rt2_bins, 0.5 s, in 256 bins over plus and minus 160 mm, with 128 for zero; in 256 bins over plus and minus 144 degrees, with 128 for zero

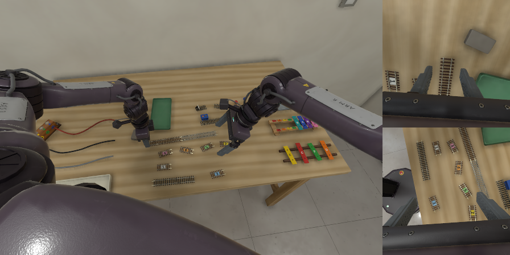R 493 105 194, -20 42 -89, 91 42 0, 110. L 438 409 46, 0 0 -100, 80 61 0, 50. Camera 122 35 773, 52 26 -82, 44 -90 0

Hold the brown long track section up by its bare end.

0 128 128 128 128 128 128 0 129 129 101 128 128 128 139
